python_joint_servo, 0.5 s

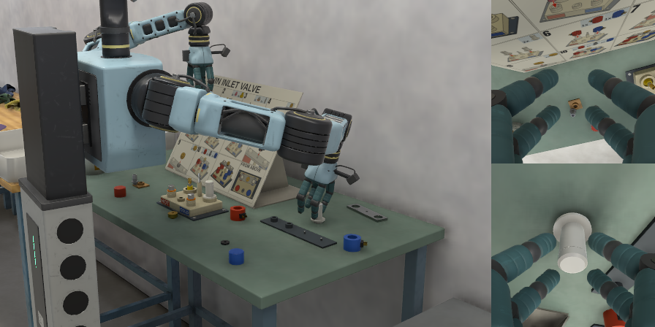R joints 74 50 -84 96 -88 80 14, 465 -182 807, -12 21 -97, -86 -50 0, 25, tips 19 -21 131, 19 20 131, -19 21 131, -19 -20 131. L joints 114 69 -90 115 -73 106 -52, 402 283 1033, 0 0 -100, -17 -99 0, 24, tips 19 20 131, 19 -20 131, -19 -19 131, -19 19 131. Torso joints 624. Base. Camera -462 -1439 1354, 49 83 -27, 86 -51 -1
right.servo_j([1.283, 0.870, -1.475, 1.676, -1.531, 1.404, 0.246])
right.gripper.move(0.025)
right.move_thumb(0.019, -0.021, 0.131)
right.move_index(0.019, 0.020, 0.131)
right.move_middle(-0.019, 0.021, 0.131)
right.move_ring(-0.019, -0.020, 0.131)
left.servo_j([1.983, 1.202, -1.574, 2.001, -1.271, 1.847, -0.901])
left.gripper.move(0.024)
left.move_thumb(0.019, 0.020, 0.131)
left.move_index(0.019, -0.020, 0.131)
left.move_middle(-0.019, -0.019, 0.131)
left.move_ring(-0.019, 0.019, 0.131)
torso.move(0.624)
base.move(0.000, 0.000, 0.000)

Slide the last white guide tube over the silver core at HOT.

right.servo_j([1.281, 0.869, -1.475, 1.672, -1.532, 1.403, 0.243])
right.gripper.move(0.016)
right.move_thumb(0.019, -0.019, 0.131)
right.move_index(0.019, 0.015, 0.131)
right.move_middle(-0.019, 0.012, 0.131)
right.move_ring(-0.019, -0.010, 0.131)
left.move_thumb(0.019, 0.020, 0.132)
